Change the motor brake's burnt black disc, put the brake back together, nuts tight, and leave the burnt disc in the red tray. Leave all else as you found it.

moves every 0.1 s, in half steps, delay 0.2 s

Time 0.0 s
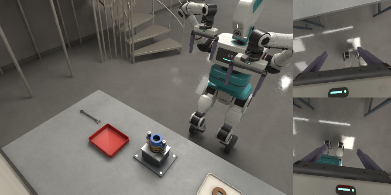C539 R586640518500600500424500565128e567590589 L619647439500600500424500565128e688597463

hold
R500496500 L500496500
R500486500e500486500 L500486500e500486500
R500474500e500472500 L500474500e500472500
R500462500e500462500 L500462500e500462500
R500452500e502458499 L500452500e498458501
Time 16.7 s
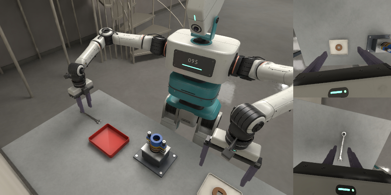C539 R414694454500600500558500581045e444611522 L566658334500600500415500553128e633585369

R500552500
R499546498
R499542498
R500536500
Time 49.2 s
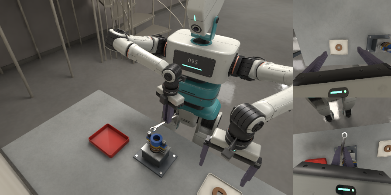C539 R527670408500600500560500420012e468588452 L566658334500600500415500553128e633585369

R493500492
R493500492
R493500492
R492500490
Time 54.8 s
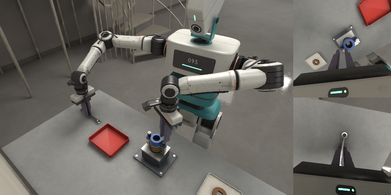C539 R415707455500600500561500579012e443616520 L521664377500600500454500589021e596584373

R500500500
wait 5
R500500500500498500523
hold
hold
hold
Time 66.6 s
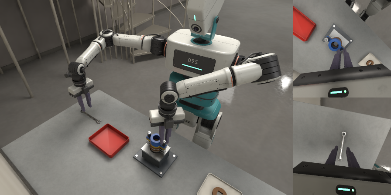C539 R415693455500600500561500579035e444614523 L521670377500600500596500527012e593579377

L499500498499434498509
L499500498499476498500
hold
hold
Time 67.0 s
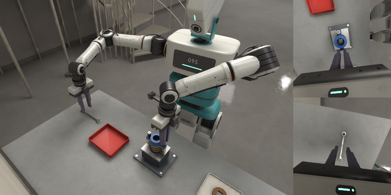C539 R415693455500600500561500579035e444614523 L521670377501600500563499578012e591575380

hold
L501500502
hold
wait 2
L500500500500548500500
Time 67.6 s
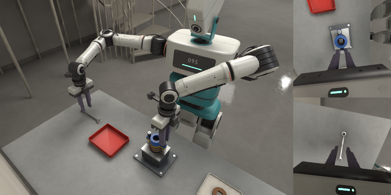C539 R415693455500600500561500579035e444614523 L521670376501600500563500578021e590575381

L500500500500596500500
L500500500500614500500
L500500500500616500500
L500500500500616500500e509520484
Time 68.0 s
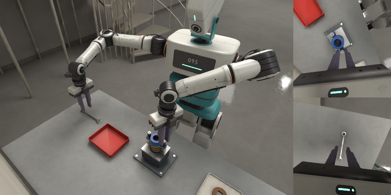C539 R415693455500600500561500579035e444614523 L521670376501600499591500542021e591577379

L500502500500616500500
L500500500500616500500
L500500500500616500500
L500500500500616500500
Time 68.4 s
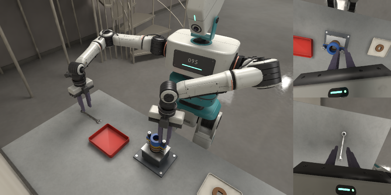C539 R415693455500600500561500579035e444614523 L521670376500600499590500457021e593582375

L500500500500614500500
L500500500500614500500e503518491
L500502500502616499500
L500500500502616499500
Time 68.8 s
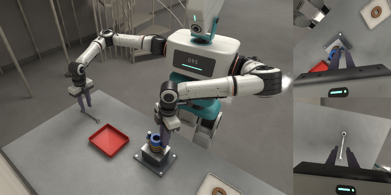C539 R415693455500600500561500579035e444614523 L521670376500600499526500403021e595588371

L500500500500616500500
L500500500500616500500e501514496
L500500500500616500500
L498500501500616500500
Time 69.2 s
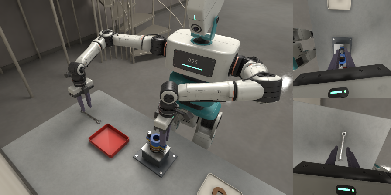C539 R415693455500600500561500579035e444614523 L521670376500600500442500418021e596592369

L500502500500616500500
L500500500500614500500
L501500502500614500500e501508497
L500500500500616500500
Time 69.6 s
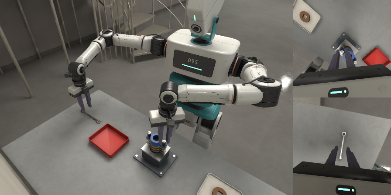C539 R415693455500600500561500580035e444614523 L521670376500600501400500492021e596596368

L500500500500616500500
L500500500500616500500
L502500499500608500479
L500502500500568500500
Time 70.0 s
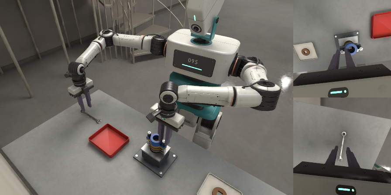C539 R415693455500600500561500579035e444614523 L521670377500600501429500571021e596599367

L500500500
hold
hold
hold
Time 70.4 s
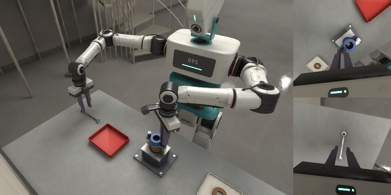C539 R415693455500600500561500579035e444614523 L521670377500600501464499593012e596601367

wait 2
L500500500499452498500e497490503
L500500500499404498500
L500500500500386500500
L500500500500384500500e501482504
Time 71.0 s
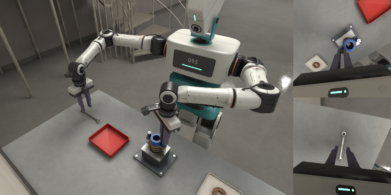C539 R415693455500600500561500579035e444614523 L521670377500600501451500587012e595600367

L500500500500384500500
L500500500500384500500
L500500500500386500500
L500500500500386500500
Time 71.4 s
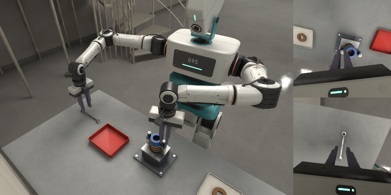C539 R415693455500600500561500579035e444614523 L521670377500600501402500519012e596597368

L500500500500384500500e498480507
L500500500500384500500
L500500500500384500500
L500500500500384500500
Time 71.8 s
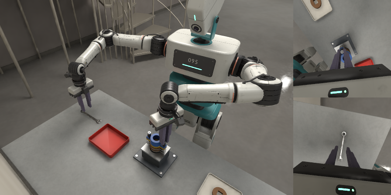C539 R415693455500600500561500579035e444614523 L521670377500600501422500437012e596594369

L500500500500384500500
L499500498500384500500e493478511
L499500498500384500500
L499500498500384500500
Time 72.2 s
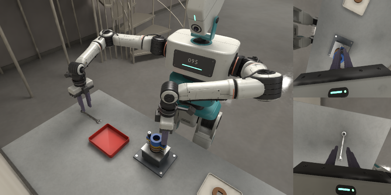C539 R415693455500600500561500579035e444614523 L521670377499600500498500400012e596590370

L499500498500384500500e492474515
L499500498500384500500
L499500498499384498500
L499500498499386498500
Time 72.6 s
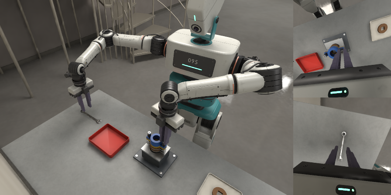C539 R415693455500600500561500579035e444614523 L521670377499600500575500434012e595585373

L499498498500386500500
L499498498498384501500
L499500498500384500500e487468523
L499500498500392500510
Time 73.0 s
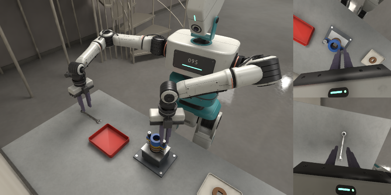C539 R415693455500600500561500579035e444614523 L521670377500600500599500515012e593580376

L499500498499432498509
hold
hold
hold
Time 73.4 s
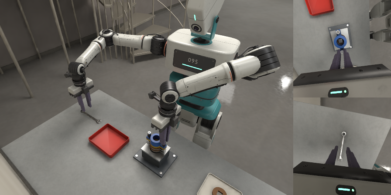C539 R415693455500600500561500579035e444614523 L521670377500600500564500577012e591575380

hold
L501500502
L501500502500500500500
hold
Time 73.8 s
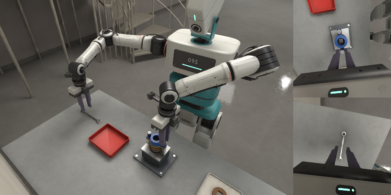C539 R415693455500600500561500579035e444614523 L521670376501600500563500578021e591575380

hold
L500500500500548500500
L500500500500598500500
L500500500500614500500
L500500500500614500500
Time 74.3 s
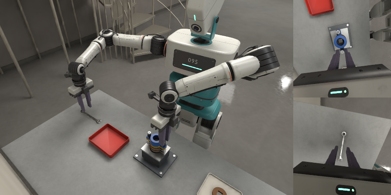C539 R415693455500600500561500579035e444614523 L521669376501600500573500568021e591575380

L500500500500616500500
L500500500500616500500
L500500500500616500500
L500500500501616502500
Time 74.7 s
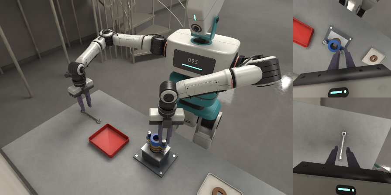C539 R415693455500600500561500579035e444614523 L521669376500600500599500488021e593581375

L500500500501616502500e507518489
L500502500500616500500
L500500500500616500500
L499500498500614500500
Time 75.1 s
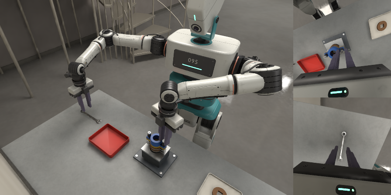C539 R415693455500600500561500579035e444614523 L521669376499600500555500416021e595586372

L500500500500614500500
L500500500500616500500e500516494
L500500500500616500500
L500500500500616500500
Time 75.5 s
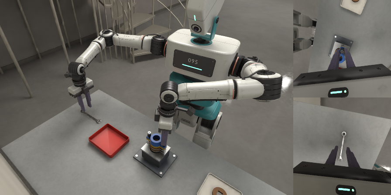C539 R415693455500600500561500579035e444614523 L521669376500600500472500404021e596591370

L501502502500616500500
L500500500500616500500
L500500500500616500500e499510498
L500500500500616500500
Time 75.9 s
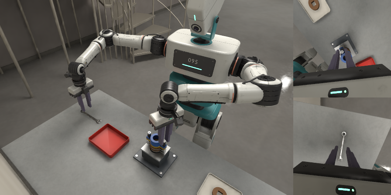C539 R415693455500600500561500579035e444614523 L521669376500600500408500461021e596595368

L500500500500616500500
L500500500500614500500
L502500499500614500500
L500500500500608500479e497508499
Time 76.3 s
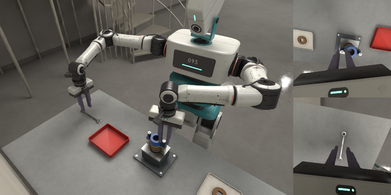C539 R415693455500600500561500580035e444614523 L521669377500600501411499545021e596598368

L500502500500568500500
L500500500498524501500
L500500500
hold
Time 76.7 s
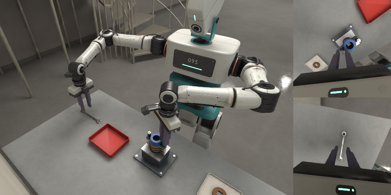C539 R415693455500600500561500579035e444614523 L521669376500600501463499593021e596600367

hold
hold
hold
L500500500500452500500
L500500500500404500500
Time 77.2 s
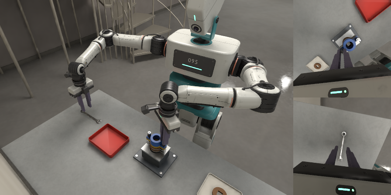C539 R415693455500600500561500579035e444614523 L521670377500600500464500593012e596600367

L500500500500386500500
L500500500500384500500e497482505
L500500500500384500500
L500500500500384500500
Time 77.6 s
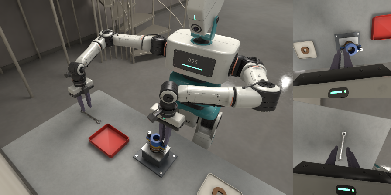C539 R415693455500600500561500579035e444614523 L521670377500600500413500550012e596599367

L500500500502384499500
L500500500500384500500e502480506
L500500500500384500500
L500500500500386500500
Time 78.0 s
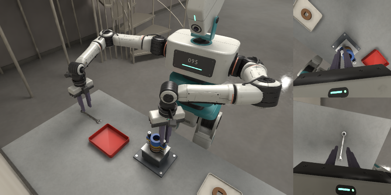C539 R415693455500600500561500579035e444614523 L521669377500600501406500465012e596596368

L500500500500386500500
L500500500500384500500
L499500498500384500500e497476509
L499500498500384500500
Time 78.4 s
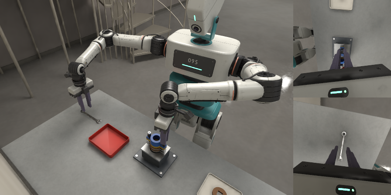C539 R415693455500600500561500579035e444614523 L521669377500600500466500406012e596592369

L499500498500384500500
L499498498500384500500
L499498498500384500500
L499498498499384498500e493472517
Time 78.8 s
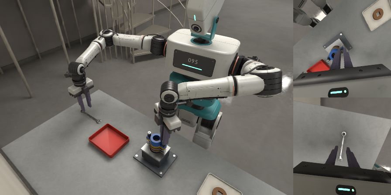C539 R415693455500600500561500579035e444614523 L521669377500600500550501413012e595588371

L499498498499384498500
L499498498497384499500
L499498498498384501500
L499498498498384501500
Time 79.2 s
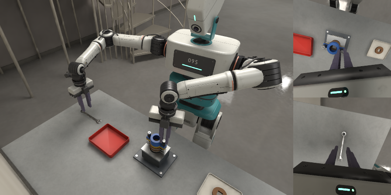C539 R415693455500600500561500579035e444614523 L521669377500600500599500483012e594583374

L500498500499386498500
L500500500499394498510
L499500498500432500509
hold
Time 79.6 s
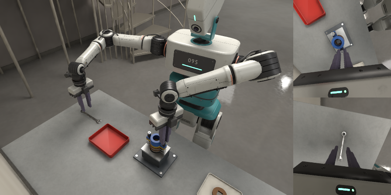C539 R415693455500600500561500579035e444614523 L521669377500600500577500564012e592578378

hold
L501500502499500498500
hold
hold
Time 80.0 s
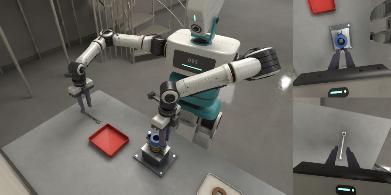C539 R415693455500600500561500579035e444614523 L521669376500600500563500578021e592576379

hold
hold
L500500500
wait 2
L500500500500548500500e504504494
L500500500500598500500
L500500500500616500500
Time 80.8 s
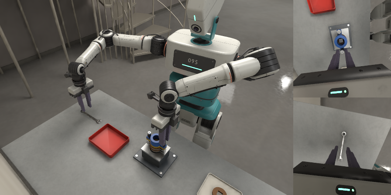C539 R415693455500600500561500579035e444614523 L521669376501600500563500578021e591576380

L500502500500614500500
L500500500500614500500
L500500500500616500500
L500500500500616500500
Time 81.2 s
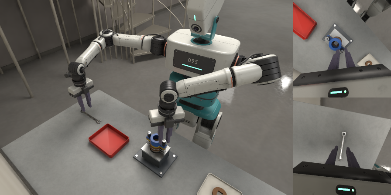C539 R415693455500600500561500579035e444614523 L521669376500600499599500510021e593580376

L500500500500616500500e507518489
L500500500500616500500
L500500500500616500500
L500500500502616499500
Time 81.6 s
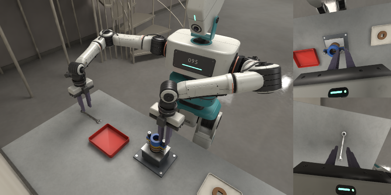C539 R415693455500600500561500579035e444614523 L521669376500600499572500430021e594585373

L500500500500614500500
L500502500500614500500e502516493
L500500500500616500500
L500500500500616500500
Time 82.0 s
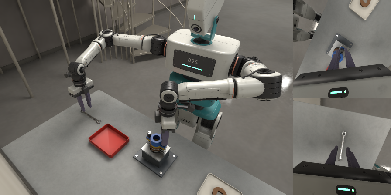C539 R415693455500600500561500579035e444614523 L521669376500600500493500400021e595591370

L500500500500616500500
L500500500500616500500
L500500500500616500500e499514496
L500502500500616500500
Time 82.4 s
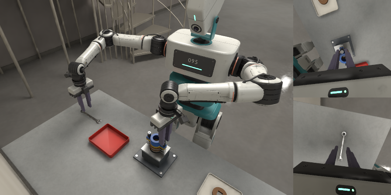C539 R415693455500600500561500579035e444614523 L521669377499600500419500442021e596594369

L500500500499616498500
L500500500499616498500
L500500500500616500500e497508499
L500500500500614500500
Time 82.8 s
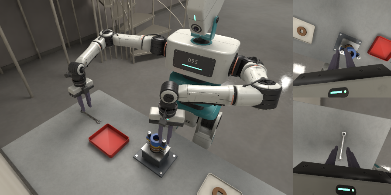C539 R415693455500600500561500579035e444614523 L521669376500600500403500525021e596598368

L500500500500606500479
L500500500500568500500
L500500500
hold
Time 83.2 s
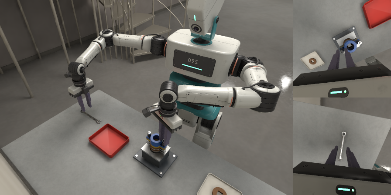C539 R415693455500600500561500579035e444614523 L521669377500600500454500589021e595600367

L502500499500500500500
hold
hold
L500500500500452500500
L500500500500402500500
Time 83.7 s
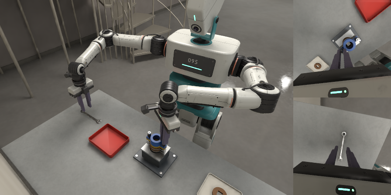C539 R415693455500600500561500579035e444614523 L521669376500600500464500593012e596601367

L500500500500384500500e499482504
L500500500500384500500
L500500500500384500500
L500500500500384500500
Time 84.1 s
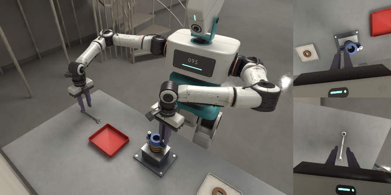C539 R415693455500600500561500579035e444614523 L521669376500600500419500559012e596599367

L500500500500384500500
L500500500500384500500e499484504
L498500501500384500500
L498500501501384502500e500480506
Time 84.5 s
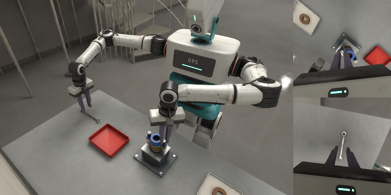C539 R415693455500600500561500579035e444614523 L521669376500600500403500476012e596596368

L498500501501384502500
L498500501500384500500
L498500501500384500500
L497500499498384501500e497476509
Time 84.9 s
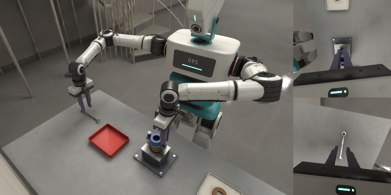C539 R415693455500600500561500579035e444614523 L521669376500600500457500410012e596592370

L497500499498384501500
L497500499498384501500
L497500499500384500500
L499500498500384500500e494474515
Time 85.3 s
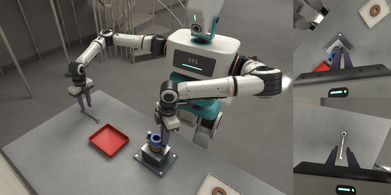C539 R415693455500600500561500579035e444614523 L521669377500600500541500409012e595588371

L499500498498384501500
L499500498498384501500
L499500498500384500500
L499500498500392500500
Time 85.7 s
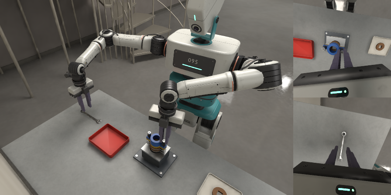C539 R415693455500600500561500579035e444614523 L521669377500600500596500473012e594583374

L499496498500434500500
L499494498500476500500
hold
hold
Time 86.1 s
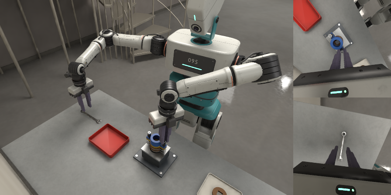C539 R415693455500600500561500579035e444614523 L521669377500600500590500543012e593579377

hold
L505478503498506501500
L513460508498516501500
L534468527500548500500
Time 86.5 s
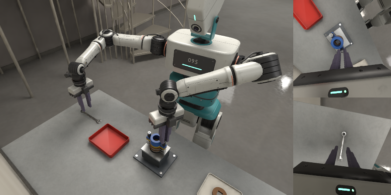C539 R415693455500600500561500579035e444614523 L521668377500600500589500545012e593579377

L555488545501582497500e549488490
L568498553499600498500e557492487
L571500554500606500500e560502484
L566508552501606497500e552512480
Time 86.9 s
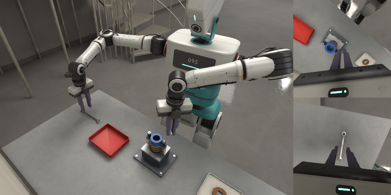C539 R415693455500600500561500579035e444614523 L530662383500600499600500502012e600575376

L559520544501606497500e540520480
L546538535501606497500
L534554527502604499500
L522570516502604499500
